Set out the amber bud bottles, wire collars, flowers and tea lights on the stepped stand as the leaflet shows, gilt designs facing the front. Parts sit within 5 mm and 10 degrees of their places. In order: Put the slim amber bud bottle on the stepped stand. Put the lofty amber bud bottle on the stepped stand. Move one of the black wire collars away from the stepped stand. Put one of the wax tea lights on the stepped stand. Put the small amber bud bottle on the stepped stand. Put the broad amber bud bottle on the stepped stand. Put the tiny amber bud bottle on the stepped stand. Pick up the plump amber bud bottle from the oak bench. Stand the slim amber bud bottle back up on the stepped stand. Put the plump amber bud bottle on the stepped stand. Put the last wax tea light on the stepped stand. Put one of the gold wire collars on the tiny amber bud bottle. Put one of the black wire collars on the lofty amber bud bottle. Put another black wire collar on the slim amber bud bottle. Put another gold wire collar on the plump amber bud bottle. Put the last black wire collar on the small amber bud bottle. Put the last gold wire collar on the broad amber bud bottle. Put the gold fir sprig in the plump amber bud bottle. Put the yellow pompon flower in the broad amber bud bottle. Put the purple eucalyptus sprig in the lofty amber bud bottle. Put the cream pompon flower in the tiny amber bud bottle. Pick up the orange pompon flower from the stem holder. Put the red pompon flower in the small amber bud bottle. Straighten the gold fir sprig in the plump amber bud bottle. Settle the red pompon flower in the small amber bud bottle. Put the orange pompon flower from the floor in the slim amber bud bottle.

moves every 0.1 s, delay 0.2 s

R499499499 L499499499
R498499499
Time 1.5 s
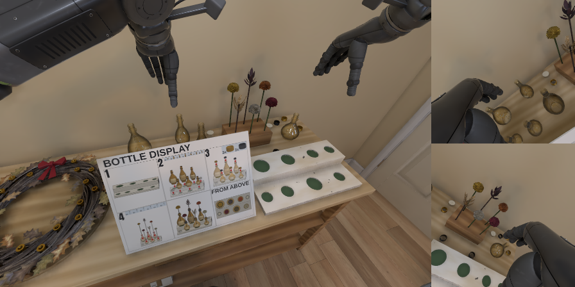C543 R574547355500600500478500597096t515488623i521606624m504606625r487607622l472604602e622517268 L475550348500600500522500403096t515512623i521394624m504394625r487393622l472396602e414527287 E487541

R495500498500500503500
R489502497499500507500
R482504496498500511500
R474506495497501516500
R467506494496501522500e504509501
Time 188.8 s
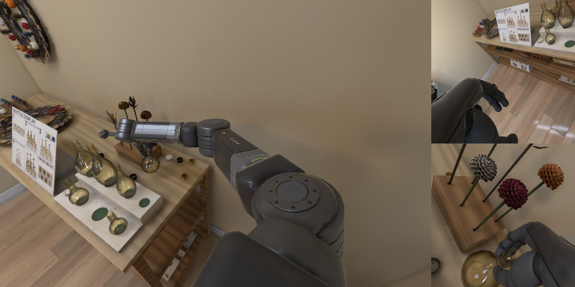C540 R424637395500600500500500600013t515534623i524562625m505563624r490543556l478542551e500579349 L362567208500600501557500418044t515483624i524423625m506424625r490460566l479461559e409548124 E443540

R501482500501497500500t501523491i497486495m500487494
R501473500500496500500
R501465500500494500500t501522491i497487495
R501456500500493501500t501521491m500488494
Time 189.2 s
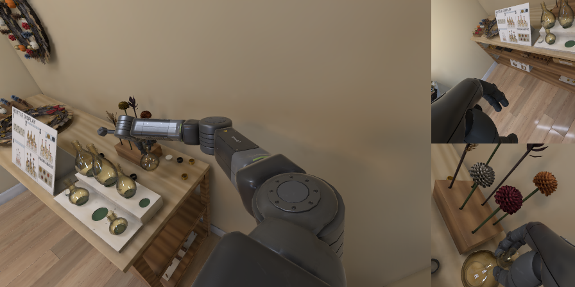C540 R424632395500600501496499600013t515534623i524562625m506563624r490543556l478542551e502578350 L362567208500600501557500418044t515483624i524423625m506424625r490460566l479461559e409548124 E443540

R501452499500492500500t501521492
R500445498500490500500t502522491i498487495e506475507
R499443497500488500500t502525490i498486495m499487494
R498442495500487501500
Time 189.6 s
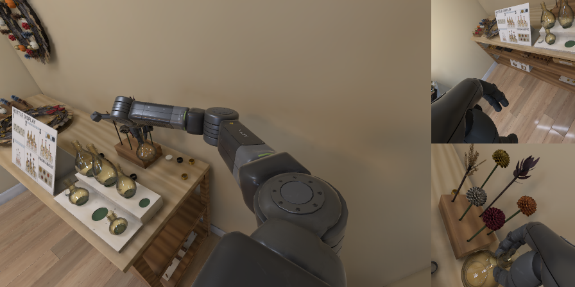C540 R423615395500600501486499599014t515533623i523562625m506562624r490543556l478542551e505572352 L362567208500600501557500418044t515483624i524423625m506424625r490460566l479461559e409548124 E443540

R496444491500486501500
R493449487500485500500
R490453484500484500500
R487461479501483500500
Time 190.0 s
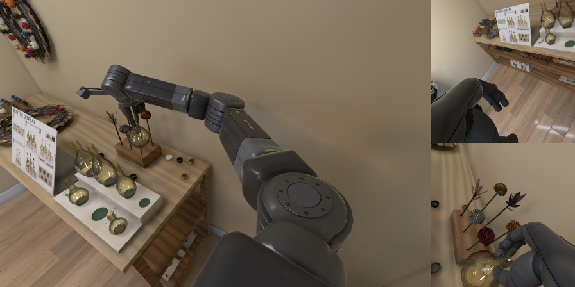C540 R422592393499600501468499595013t515534623i523562625m505562624r490543556l478542551e507562354 L362567208500600501557500418044t515483624i524423625m506424625r490460566l479461559e409548124 E443540

R485468474501481501500
R482476470500480501500e494489499
R480482468500480501500
R479488465501480500500
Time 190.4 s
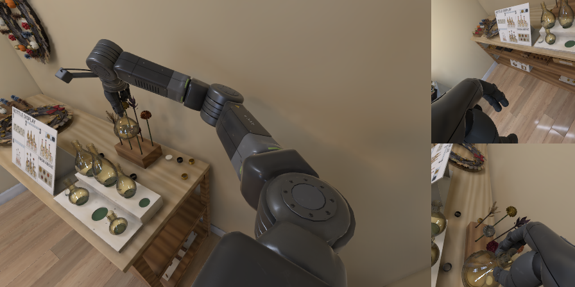C540 R416578384498600501445498584013t514534623i523562625m505562624r490543556l478542551e505557354 L362567208500600501557500418044t515483624i524423625m506424625r490460566l479461559e409548124 E443540

R478492463501480501500
R477496463500480501500
R477498463500480501500m500486493
R477500463500480501500
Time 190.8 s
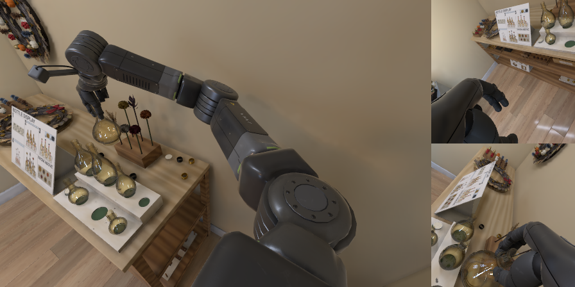C540 R407573370497600502424497565013t514534623i523562625m505562624r490543555l478542551e501554353 L362566208500600501557500418044t515483624i524423625m506424625r490460566l479461559e409548124 E443540

R478503464500480500500
R479507465500480500500
R480512467500480501500e487505494
R483520472500481501500
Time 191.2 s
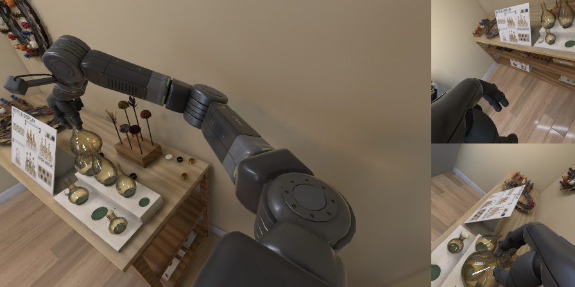C540 R397574355497600501409497540013t514534623i523562625m505562624r490543556l478542551e495556351 L362566208500600501557500418044t515483624i524423625m506424625r490460566l479461559e409548124 E443540

R486527476501483501500
R489537481500485501500
R492542486500486501500
R496548491500488501500
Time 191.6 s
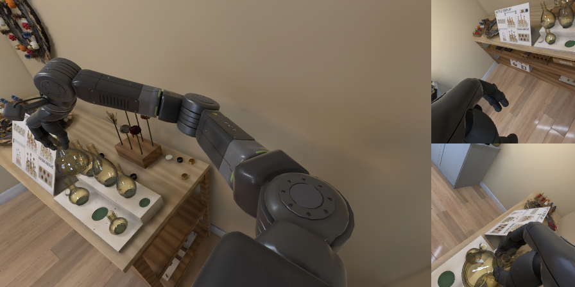C540 R389585343496600501401496516013t514534623i523562625m505562624r490543555l478542551e490560348 L362567208500600501557500418044t515483624i524423625m506424625r490460566l479461559e409548124 E443540

R498552494500489501500
R500555497500490501500
R500556499500491500500e503524495
R501553500500492500500
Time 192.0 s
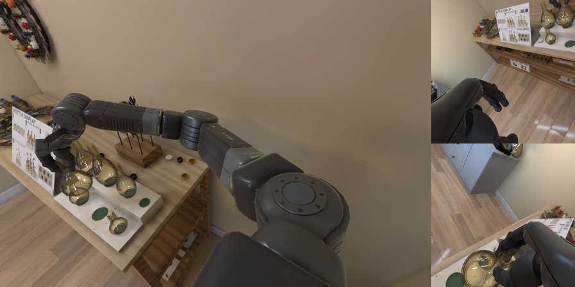C540 R387605340495600500400495499013t514534623i523562625m505562624r490543555l478542551e490571347 L362567208500600501557500418044t515483624i524423625m506424625r490460566l479461559e409548124 E443540

R501549500500493501500
R502542500500494501500
R502534500500495501500
R502526500501496500500
